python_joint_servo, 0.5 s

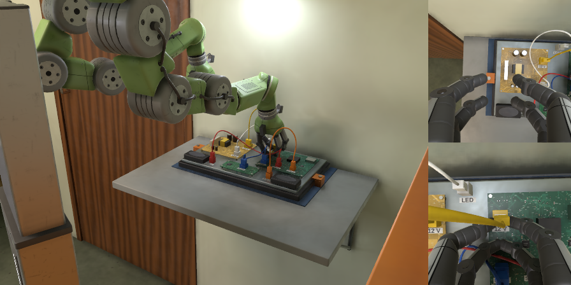R joints -23 25 42 20 23 -82 113, 651 40 62, 29 12 -95, 39 -92 1, 11, tips 18 -11 144, 18 16 146, -18 5 145, -18 -3 146. L joints 3 -32 96 51 36 -124 153, 515 248 213, 27 13 -95, 41 -91 -1, 35, tips 19 25 147, 18 -25 147, -18 -25 146, -18 25 147. Torso joints 831. Base. Camera -212 -920 618, 51 77 -38, 84 -55 0
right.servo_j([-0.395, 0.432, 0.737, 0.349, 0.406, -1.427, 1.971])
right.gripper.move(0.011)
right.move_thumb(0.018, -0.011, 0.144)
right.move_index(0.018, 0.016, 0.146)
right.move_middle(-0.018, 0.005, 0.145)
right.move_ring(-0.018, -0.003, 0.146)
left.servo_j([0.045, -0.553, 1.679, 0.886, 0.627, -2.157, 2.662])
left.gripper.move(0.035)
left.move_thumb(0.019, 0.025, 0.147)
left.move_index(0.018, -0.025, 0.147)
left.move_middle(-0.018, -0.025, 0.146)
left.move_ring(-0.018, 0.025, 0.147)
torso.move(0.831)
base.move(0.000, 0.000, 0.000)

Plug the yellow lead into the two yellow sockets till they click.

right.servo_j([-0.392, 0.472, 0.671, 0.325, 0.398, -1.388, 1.954])
right.gripper.move(0.000)
right.move_thumb(0.018, 0.028, 0.115)
right.move_index(0.018, -0.039, 0.096)
right.move_middle(-0.018, -0.044, 0.093)
right.move_ring(-0.018, 0.048, 0.089)
left.servo_j([0.046, -0.537, 1.674, 0.873, 0.628, -2.157, 2.662])
left.move_thumb(0.019, 0.026, 0.147)
left.move_middle(-0.018, -0.025, 0.147)
torso.move(0.830)
